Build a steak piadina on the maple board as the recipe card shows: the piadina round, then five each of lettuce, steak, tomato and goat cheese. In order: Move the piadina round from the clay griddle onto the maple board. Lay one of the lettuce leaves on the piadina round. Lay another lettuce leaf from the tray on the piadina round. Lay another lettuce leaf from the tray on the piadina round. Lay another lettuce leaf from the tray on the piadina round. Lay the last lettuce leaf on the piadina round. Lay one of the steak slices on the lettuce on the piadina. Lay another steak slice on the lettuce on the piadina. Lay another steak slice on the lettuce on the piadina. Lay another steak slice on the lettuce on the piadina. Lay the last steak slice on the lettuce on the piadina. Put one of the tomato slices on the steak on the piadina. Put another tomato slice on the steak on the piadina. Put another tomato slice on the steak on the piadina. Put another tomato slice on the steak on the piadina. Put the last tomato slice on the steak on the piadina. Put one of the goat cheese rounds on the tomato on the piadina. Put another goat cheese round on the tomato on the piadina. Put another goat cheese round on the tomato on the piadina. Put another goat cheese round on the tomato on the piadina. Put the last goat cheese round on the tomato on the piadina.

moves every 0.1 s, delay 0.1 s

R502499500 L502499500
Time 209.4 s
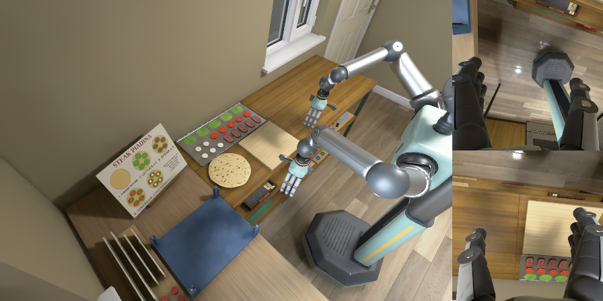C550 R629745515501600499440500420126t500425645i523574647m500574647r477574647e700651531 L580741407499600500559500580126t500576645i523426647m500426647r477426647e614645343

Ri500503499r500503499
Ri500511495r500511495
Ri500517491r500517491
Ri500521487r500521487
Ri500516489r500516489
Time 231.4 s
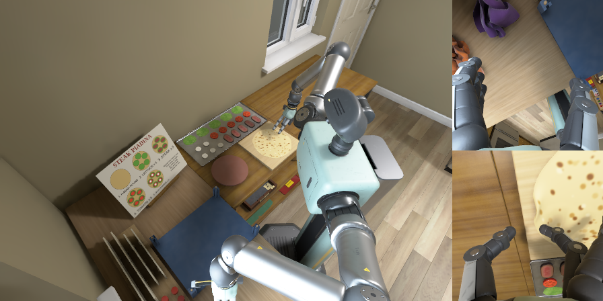C550 R602783541498600499423498437035t500473645i523602629m500526646r477602629e629644514 L499730294499600500498500600126t500576645i523426647m500426647r477426647e564634264

R480485516500496500500
R488492509500497500500
R498497502500499500500
hold
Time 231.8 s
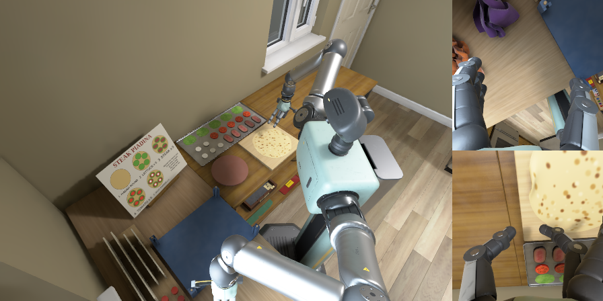C550 R592776548499600499427498431035t500473645i523602629m500526646r477602629e625642515 L499731294499600500498500600126t500576645i523426647m500426647r477426647e564634264

hold
R495500504501501500500t500501500m500499500
R488501510501502501500
R480503515502503501500i500499501r500499501
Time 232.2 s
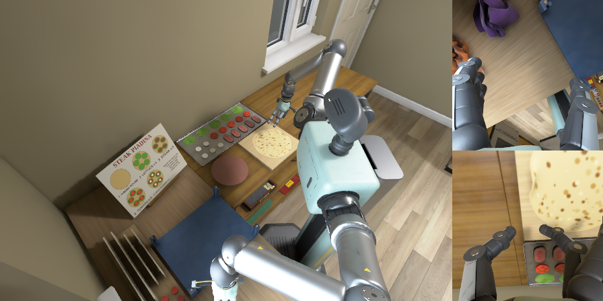C550 R592775549499600499427499432035t500473645i523602629m500525646r477602629e624643516 L499730294499600500498500600126t500576645i523426647m500426647r477426647e564634264

R474504519503504501500t500502500i500501500m500498500r500501500
R468504524504504501500t500501500i500499501r500499501
R464504528505505502500i500498502r500498502
R461504529505506502500i500500499r500500499
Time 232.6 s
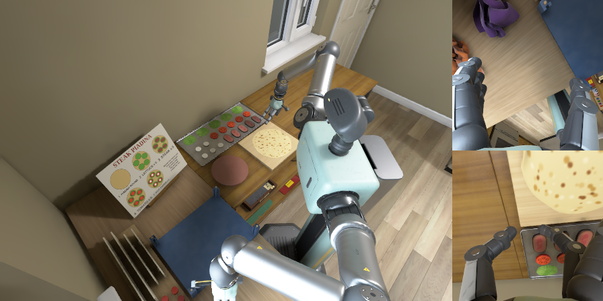C550 R582777556498600502424500435032t500474645i523603629m500524646r477603629e619648521 L499731294499600500498500600126t500576645i523426647m500426647r477426647e564634264

R461504529505506502500i500502498m500499500r500502498
R461504529505505503500t500501500
R462504529504505503500m500499500
R461504529504506503500i500502498m500499500r500502498
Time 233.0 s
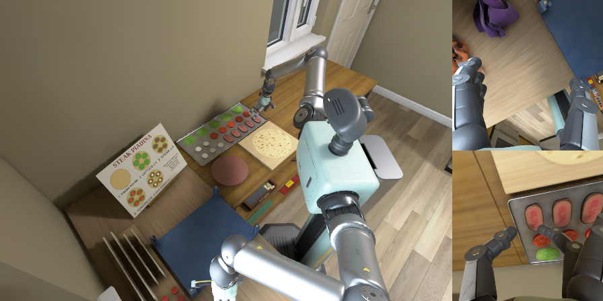C550 R563780571495599510418502443030t500475645i523600632m500523646r477600632e610657527 L499730294499600500498500600126t500576645i523426647m500426647r477426647e564634264

R461504529505506502500m500499500
R461504529505506502500i500503497r500503497
R461504529505505503500m500501500
R461504529505505503500r500503498
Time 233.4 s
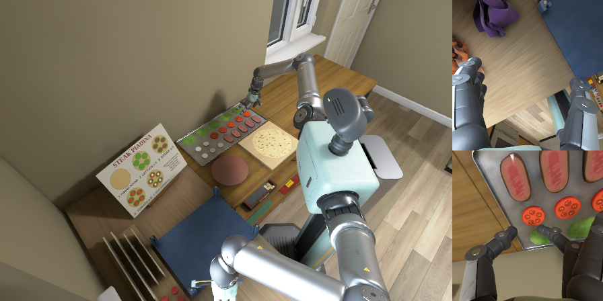C550 R545782585493598517413502450029t500475645i523599633m500522646r477599633e598669532 L499730294499600500498500600126t500576645i523426647m500426647r477426647e565634264

R463506528505505503500
R467511525504505503500r500504496
R474516519503504502500
R485519510r500502498
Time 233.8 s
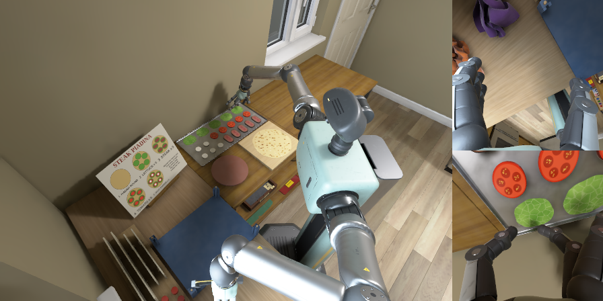C550 R530785597490597523410501456030t500475645i523599633m500523646r477600631e585686533 L499730294499600500498500600126t500576645i523426647m500426647r477426647e565634264

R496518502
R501510500
hold
hold
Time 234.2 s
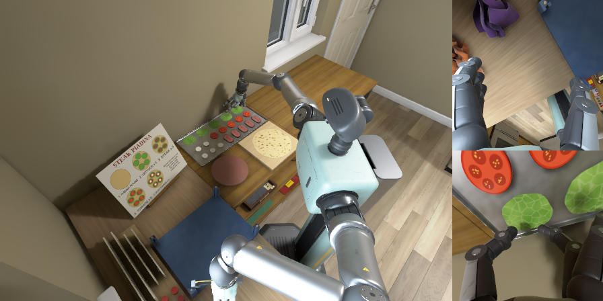C550 R524794601490596525409501459030t500475645i523599633m500523646r477603629e578695532 L499730294499600500498500600126t500576645i523426647m500426647r477426647e565634264

hold
hold
hold
R501498498
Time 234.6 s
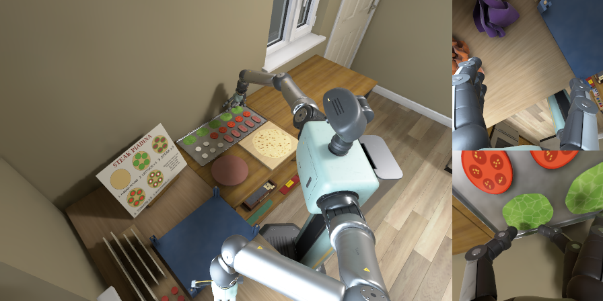C550 R524794601489596525409501459030t500475645i523599633m500523646r477603629e578695532 L499730294499600500498500600126t500576645i523426647m500426647r477426647e565634264

hold
hold
hold
hold
R500506497500501500500
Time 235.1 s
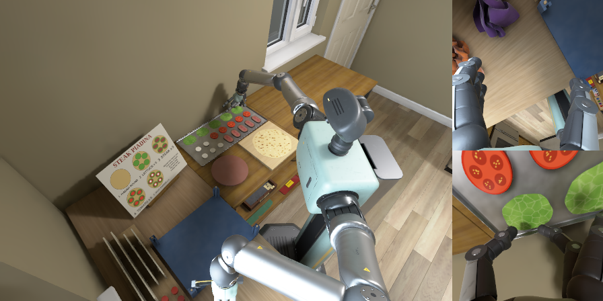C550 R524793601489596525409501459030t500475645i523599633m500523646r477603629e578695532 L499730294499600500498500600126t500576645i523426647m500426647r477426647e565634264

R501514496499501500500
R501515497499501500500
R501510499
R501505499
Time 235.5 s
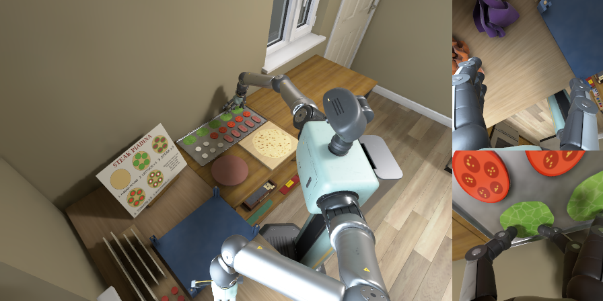C550 R524798600490597524408500460030t500475645i523599633m500523646r477603629e576698531 L499730294499600500498500600126t500576645i523426647m500426647r477426647e565634264

hold
R502500498t500502500m500497500r500499501
Rt500505499i500502499m500492498r500496504
Rt500508498i500498502m500487496r500494505
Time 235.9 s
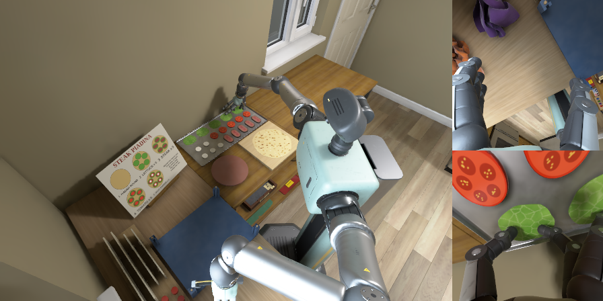C550 R524800600490596524408500460029t500476644i523599633m500523646r477603629e576699531 L499730294499600500498500600126t500576645i523426647m500426647r477426647e565634264

Ri500494504m500490497r500494505
Rt500499501i500494505m500503502r500494505
R500500499500500500500t500497502i500498502r500495504
R500501499t500498502r500499500
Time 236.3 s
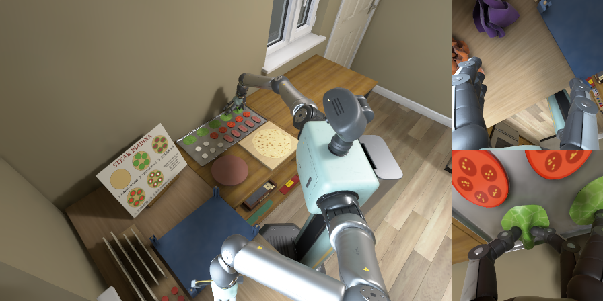C550 R524800600490597524408501460014t500481643i523594636m500513644r477596634e576699531 L499730294499600500498500600126t500576645i523426647m500426647r477426647e565634264

R501502499i500505496m500502501r500504497
Ri500506495r500505496
Rr500504497
Ri500504497r500503498
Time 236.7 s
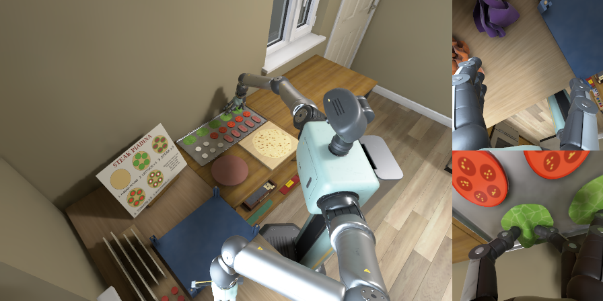C550 R524800600490596525408501460019t500481644i523597634m500517646r477598633e575700531 L499731294499600500498500600126t500576645i523426647m500426647r477426647e565634264

hold
hold
Rt500502500m500496499r500501499
Rt500505498i500498502m500491497r500496503
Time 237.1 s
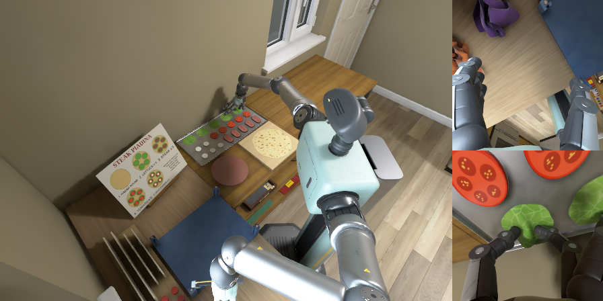C550 R524800600490596525408501460019t500481644i523601631m500517646r477600631e575700531 L499731294499600500498500600126t500576645i523426647m500426647r477426647e565634264

Rt500507498i500494505m500488496r500494505
Rt500507498m500490497r500494505
Rt500506499i500493505r500494505
R500501498t500505499i500494505m500495499r500493505
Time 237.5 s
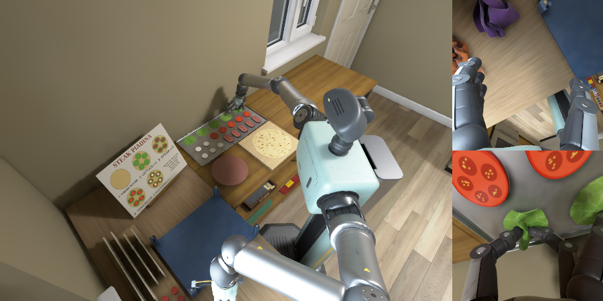C550 R524800600491596525408501460007t500484643i523598634m500509643r477597634e575700531 L499730294499600500498500600126t500576645i523426647m500426647r477426647e565634264

R500499498t500505499i500493505r500494504
R501498498t500505499i500493504m500495498
R501495499t500505499i500496503r500496502
R502492499t500502500i500497502m500498500r500496502
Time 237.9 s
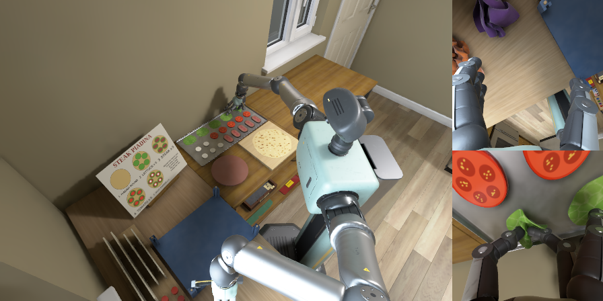C550 R524800600490597524408501460002t500487643i523589640m500507644r477589640e576700531 L499730294499600500498500600126t500576645i523426647m500426647r477426647e565634264

R502488499t500500501m500501501
R502482499i500503498
R503475497t500501500i500505497m500499500r500500499
R508468492499501500500r500502499
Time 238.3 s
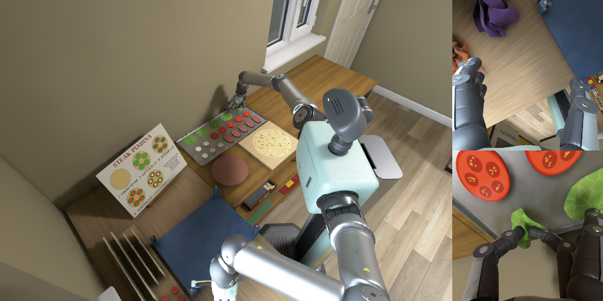C550 R524795600490597524408501460004t500487644i523587641m500509645r477585642e578696532 L499730294499600500498500600126t500576645i523426647m500426647r477426647e565634264

R516467484498503500500i500504497r500503498
R525474473497506500500t500503499i500503498m500497499
R533485463496507500500e534458499
R537493459495507500500
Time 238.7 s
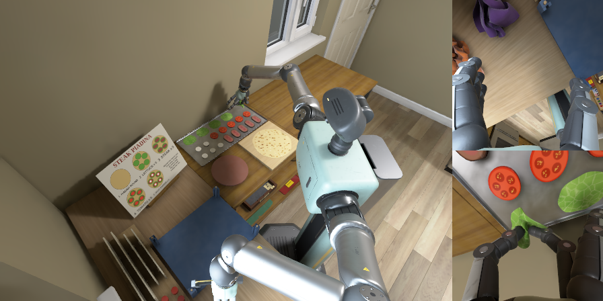C550 R530783593492597522406500465004t500487644i523591638m500509645r477587640e588681533 L499730294499600500498500600126t500576645i523426647m500426647r477426647e565634264

R537498459495508500500t500503499i500501499m500496498r500499501
R538500459495508500500t500504499i500499501m500495498r500497502
R537500459495508500500t500503500i500498501m500496499r500495503
R537500460495508500500t500503499i500499501m500495498
